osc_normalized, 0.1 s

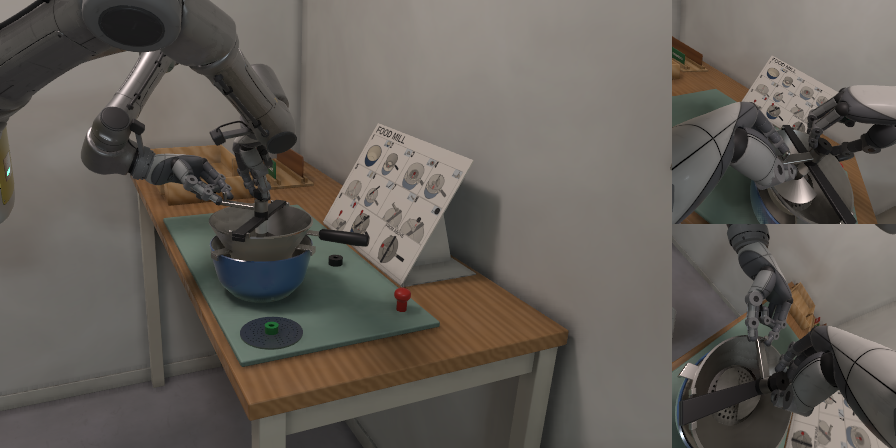R 560 -168 220, 29 4 -96, -5 100 3, 24, tips 15 31 134, 26 71 135, 6 72 135, -11 46 60. L 498 -113 198, 55 -67 -50, -78 -63 -1, 7, tips 16 -34 134, 17 -67 136, 7 -47 80, -11 -43 71. Base. Camera 219 -1248 560, 40 85 -34, 91 -41 4

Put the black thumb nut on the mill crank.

[-0.002, 0.001, -0.001, 0.003, 0.002, -0.174, 0.81, 0.000, 0.000, 0.000, 0.000, 0.000, 0.000, 0.000, 0.000, 0.000, 0.000, 0.000, 0.000, 0.000, 0.000, 0.000, 0.000, 0.000, 0.000, 0.87, 0.000, 0.000, 0.000, 0.000, 0.000, 0.000, 0.000, 0.000, 0.000, 0.000, 0.000, 0.000, 0.000, 0.000, 0.000]
